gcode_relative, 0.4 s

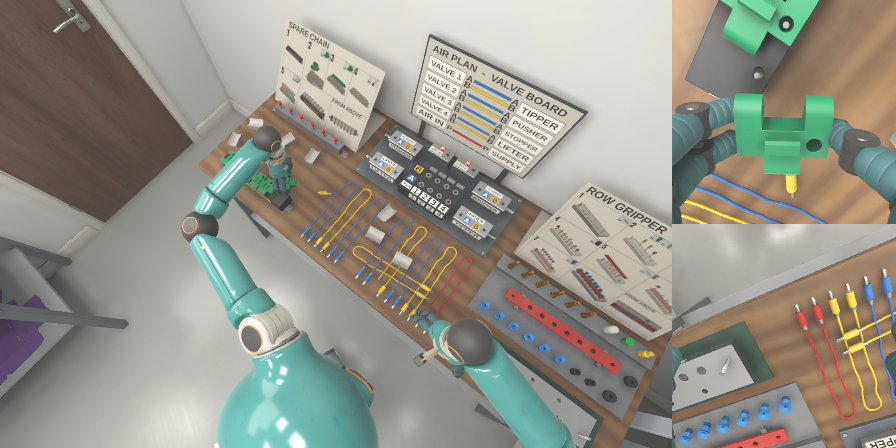R 372 11 1088, 0 0 -100, 0 100 0, 126, tips 0 -75 146, 12 74 147, -12 74 147. L 283 662 951, 1 -1 -100, 66 76 0, 49, tips 0 33 145, 12 -33 147, -12 -33 146. Base. Camera 203 96 1905, 14 34 -93, 86 -51 -6

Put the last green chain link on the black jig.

T2 G91 G1 X-43.2 Y-0.3 Z0.1 A-0.1 B-0.2 C-24.6 S34.8
